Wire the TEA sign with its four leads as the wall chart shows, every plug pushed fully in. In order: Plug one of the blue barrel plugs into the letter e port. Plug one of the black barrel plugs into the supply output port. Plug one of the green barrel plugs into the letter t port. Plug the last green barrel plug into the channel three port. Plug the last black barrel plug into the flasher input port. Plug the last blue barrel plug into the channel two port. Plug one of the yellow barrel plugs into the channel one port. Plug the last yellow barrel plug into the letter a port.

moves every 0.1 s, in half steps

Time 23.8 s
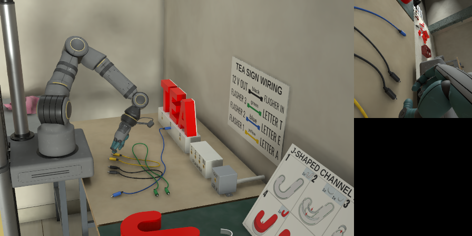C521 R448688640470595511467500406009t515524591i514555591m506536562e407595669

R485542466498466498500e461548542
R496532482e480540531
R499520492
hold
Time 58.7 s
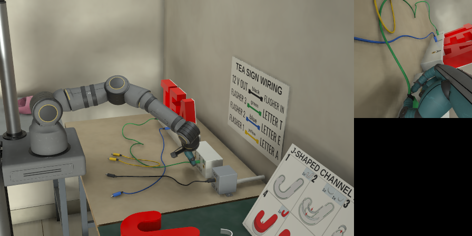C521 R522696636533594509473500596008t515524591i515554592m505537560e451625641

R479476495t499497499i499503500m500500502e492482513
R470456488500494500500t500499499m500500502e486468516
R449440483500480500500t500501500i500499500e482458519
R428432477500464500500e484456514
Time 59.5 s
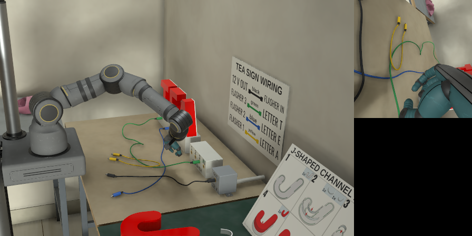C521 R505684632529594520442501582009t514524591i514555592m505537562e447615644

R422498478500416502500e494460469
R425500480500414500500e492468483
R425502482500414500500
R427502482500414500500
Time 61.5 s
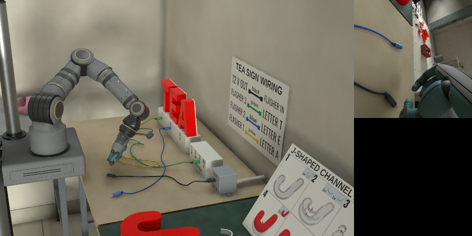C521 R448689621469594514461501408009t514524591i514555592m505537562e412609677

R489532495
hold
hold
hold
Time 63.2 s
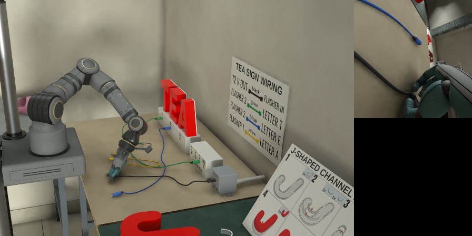C521 R448705620468594511467500406008t514525591i515554591m505537562e415619679

Ri501496501
Rt500502500i500496501
Ri500496501
Rt500502500i500495500
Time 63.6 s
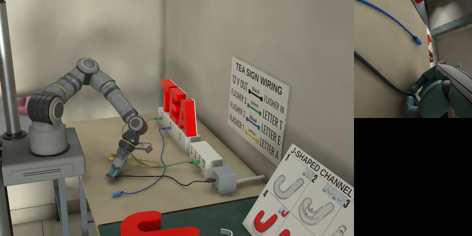C521 R448705620468594511467500406002t515528590i515549591m505537562e415619679

Rt500503500i500495500
Rt500499500i500499500
Rt500503499i500498499m500500499
Rt501505498i501496498m500500497
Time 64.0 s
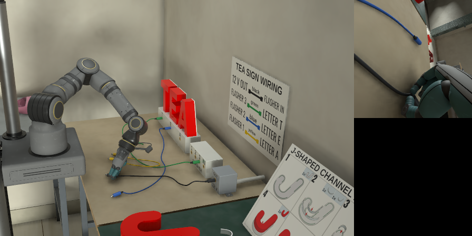C521 R448705620468594511467500406000t514529590i516546591m505537562e415619679

Rt501505498
Rm500500497
Rm500500497
hold
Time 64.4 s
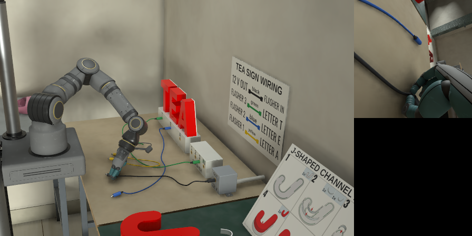C521 R448705620468594511467500406000t515530590i516546591m505537558e415619679

Rm500500497
hold
hold
R502480500m500500498
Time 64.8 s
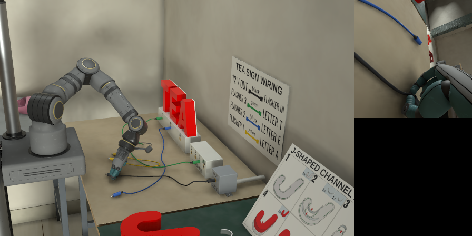C521 R448705620468594511467500406000t515530590i516546591m506537556e415619679

R504456499500504500500
R516430500500520500500m500501498
R530420498500538500500t500502499i500498499m500501500
R548432500500556500500m500500501e557494470
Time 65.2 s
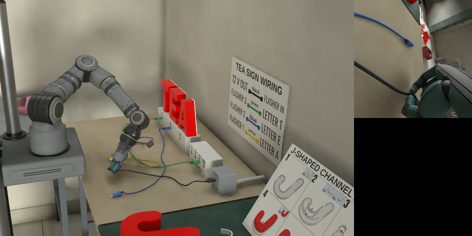C521 R449699620469594512463500407000t515530590i516545591m506537554e415615678

R558450498500570502500m500500502e579508459
R564470499500578502500t500503499i500497499e590520452
R566484499500580502500t501504499e593524443
R566490499500582500500t501504498i501496498m500500499
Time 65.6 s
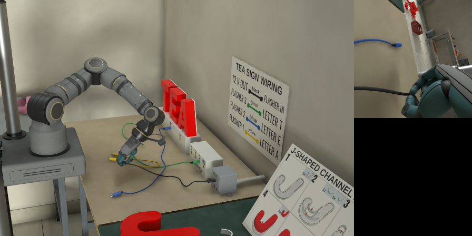C521 R459691621476594524429500429000t515530590i516546591m506537555e427617671

R564494499500582500500t501505498i501495498
R564494499500582500500m500500498
R564496499502582500500e566496421
R565496501502582500500e557478412
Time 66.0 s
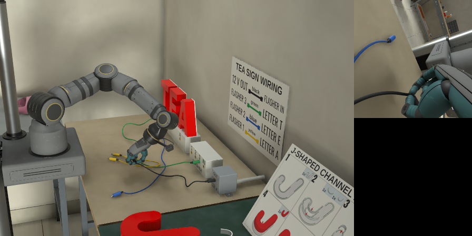C521 R469690621487594531406499465000t515530590i516545592m506537554e439620661

R565496501502582498500e548464407
R565494501502582498500e540460406
R565492501500580498500e531464411
R565492503500582500500e523468416
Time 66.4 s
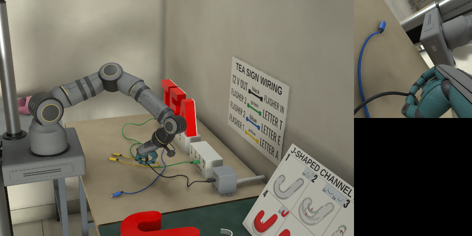C521 R479690622502594534400500507000t515530590i516545592m506537553e445614647

R565492505500582500500e517478431
R565492505500582500500
R565494505500582498500
R565494505502582498500
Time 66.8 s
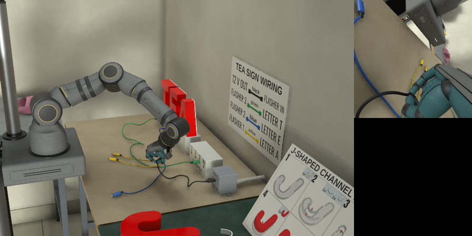C521 R490689622515594529412500547000t515530590i516545592m506537553e448612638

R567496505502582498500
R570500507502582498500
R572506509500580500500
R574520510500574500500
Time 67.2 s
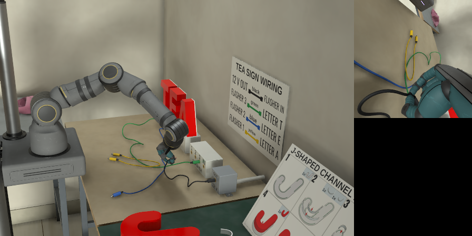C521 R501688623527594521439500580000t515530590i516545592m506537553e448611635

R572530513500562500500
R560538512500544498500
R546538512500526498500
R527528508
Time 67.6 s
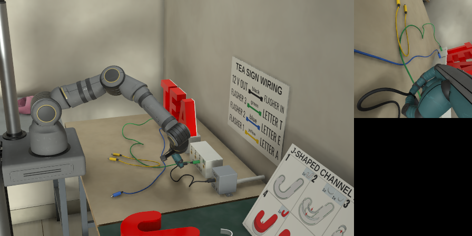C521 R511693624531594512463500593000t515530590i516545592m506537553e450614634

hold
R504508501t500503499i500497499
Ri500498499m500500502
Rm500500503
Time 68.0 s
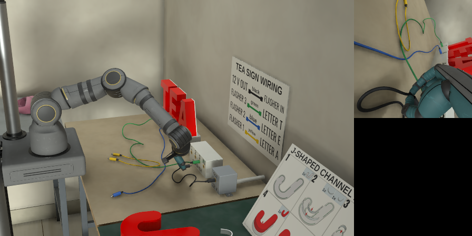C521 R512695625532594512465500594000t515530591i516545592m506537554e450616634

hold
hold
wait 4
R516498498500504498500
R534498495502508498500
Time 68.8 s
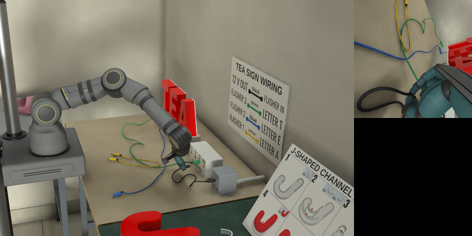C521 R512695625532594512465500594000t515530591i516545592m506537556e450616634

R550500495502512498500
R558500496502512498500
R552500499502510498500
R543498502
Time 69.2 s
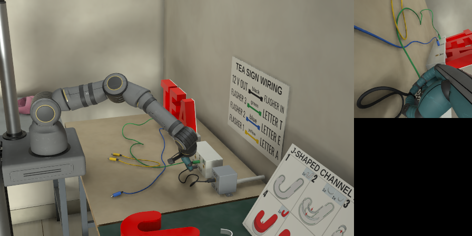C521 R519695624533594510470500596000t515530591i516545592m506537556e452620630

R533498506
R523498507500502498500
R515500504
hold
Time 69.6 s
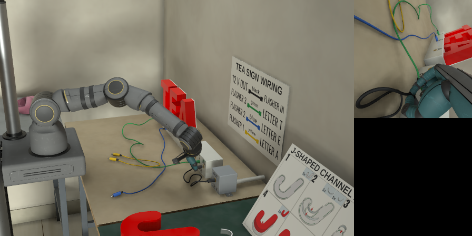C521 R524695625534593510472500596000t515530591i516546592m506537556e453623628

hold
Rt500504498i501496498
Rm500500499
Rt500505498i501495498
Rm500500498
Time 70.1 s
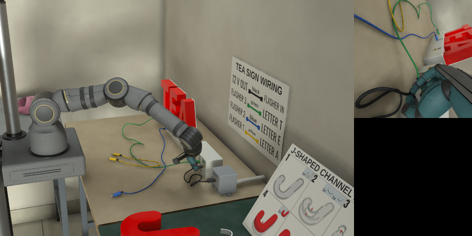C521 R524695625535593510473500596000t515530590i516545592m506537556e453623628

R509500505500498500500m500500498
R511500507500496500500i501495497
R515500508500494500500m500500498
R517500510
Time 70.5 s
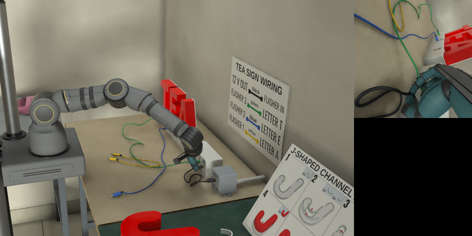C521 R525695625534593510471500596000t516530590i517545592m506537554e453624628

R517500510500494500500
R519498510
hold
hold
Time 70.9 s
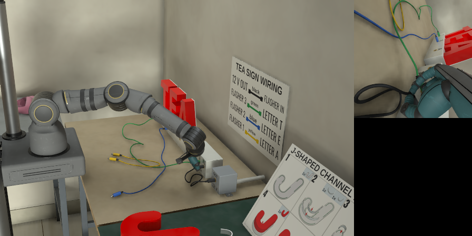C521 R526696626533594511469500595000t516530590i517545591m506537553e454626626

hold
hold
R507500507
R503500506t499503499i500498499m500500502
R501500506t499498500i499504500m500499506
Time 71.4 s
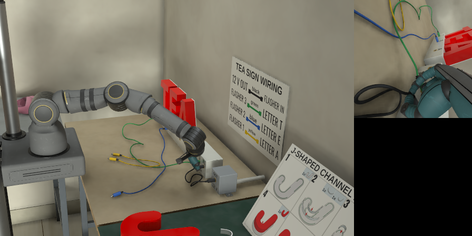C521 R526695626534594511469500595000t516530590i517545591m506537553e454626626

R497498504t498494500i498509500m500498507
R492498503t498494500i498510500m500499507
R488492500t498494500i498509501m500500505
R479474495i499504500
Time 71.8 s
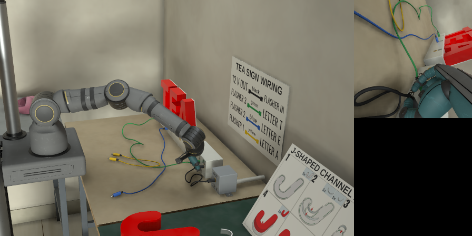C521 R525695626534593511469500595008t515524590i515554591m506536561e454624628

R468454488500504500500t499499500
R451438478500522500500t500501500i500499500
R434432471500542500500
R423444466500562500500e439390557
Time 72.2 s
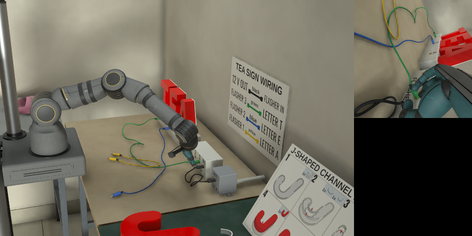C521 R520688624535593508477500597010t514523590i515555591m506536562e450614632

R419462464500574500500e433398555
R423480466500580500500
R429492465500584502500
R433500467500586502500
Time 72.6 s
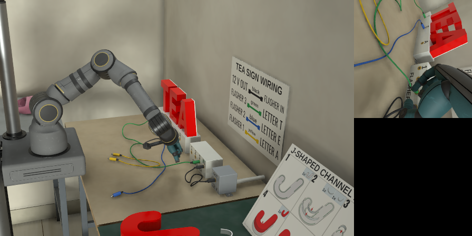C521 R508683618536593494516500599009t514524590i515555591m506536562e440599640

R435502466500586502500
R437504466500586502500
R437504466500586502500e433452527
R437504466500586502500e433458525
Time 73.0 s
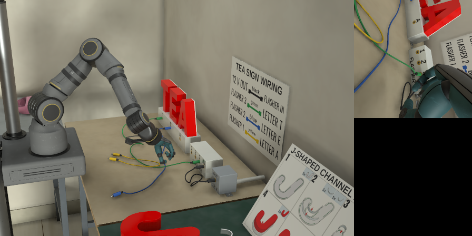C521 R498683613530593480557500582009t514524590i515555591m506536562e430590644

R439504466500586500500e433464525
R439504466500586500500e434468521
R439504464500586500500e438474522
R439504464500586502500e441480526
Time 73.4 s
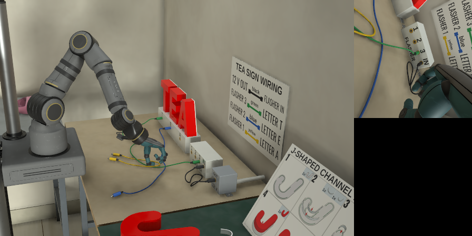C521 R489684607518593469587499549009t514524590i515555591m506536562e420585648

R439504464498586502500
R441504464498586502500
R441502464498586500500
R443502463500586500500
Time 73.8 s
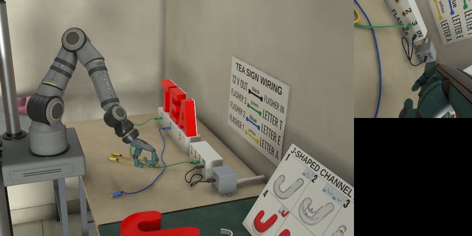C521 R479685602502593464600500506009t514524590i515555591m506536562e413584652

R441502464500586500500
R443502463500586500500
R442504461498586500500
R442506461498586500500
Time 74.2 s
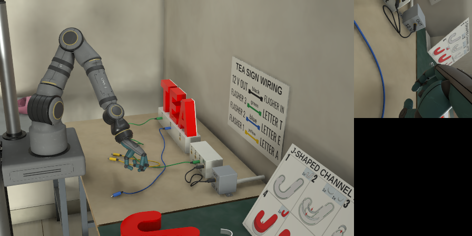C521 R470685597488594467594500467009t514524590i515555591m506536562e409585656

R442510461498586502500
R445520465500580502500
R451530468500570502500
R465538476500552500500
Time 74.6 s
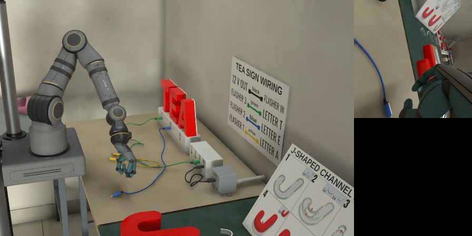C521 R460687591474593476568500427009t514524590i515555591m506536562e412588659

R478542485500534500500
R489534491
hold
R500508498
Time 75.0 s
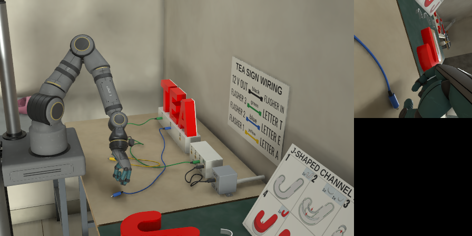C521 R457693589470593480556500417009t514524590i515555591m506536562e418592660

hold
hold
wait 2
R502512500503502496500
R504526499507506489500
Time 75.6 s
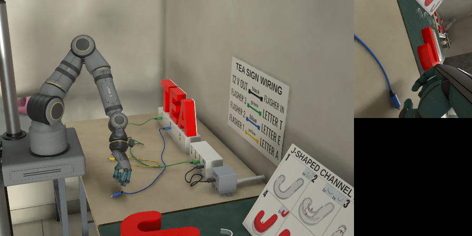C521 R457694589471594481556500417009t514524590i515555591m506536562e418592660

R506546499508508485500
R506556499510508485500
R506554499
R504544499505504493500
